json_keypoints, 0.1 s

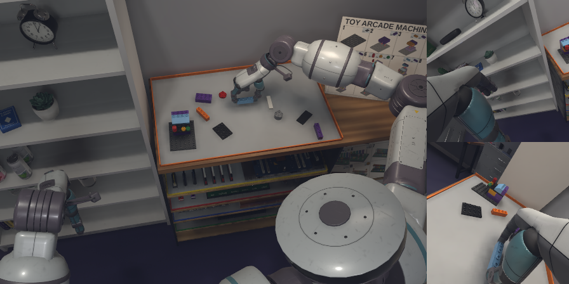R 810 -221 46, 1 2 -100, 34 94 2, 36, tips 22 20 153, 21 97 155, 9 55 80. L 561 472 275, 0 0 -100, -100 0 0, 119, tips 21 14 152, 30 -130 154, 6 -130 154. Camera 28 340 1183, 49 -26 -83, -47 -88 0
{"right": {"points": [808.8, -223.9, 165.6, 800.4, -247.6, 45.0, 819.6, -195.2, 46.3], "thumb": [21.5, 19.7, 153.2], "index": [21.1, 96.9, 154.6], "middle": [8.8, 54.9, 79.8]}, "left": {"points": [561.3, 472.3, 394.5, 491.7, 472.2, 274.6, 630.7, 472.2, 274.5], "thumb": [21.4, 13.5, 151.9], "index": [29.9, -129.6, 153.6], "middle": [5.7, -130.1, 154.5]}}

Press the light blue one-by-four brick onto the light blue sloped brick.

{"right": {"points": [811.4, -187.0, 186.6, 805.3, -203.8, 66.2, 819.3, -165.7, 67.0], "thumb": [24.0, 51.0, 146.3], "index": [25.7, 65.0, 147.7], "middle": [8.8, 55.8, 78.1]}, "left": {"points": [561.1, 472.8, 394.4, 491.5, 472.8, 274.4, 630.5, 472.8, 274.3]}}
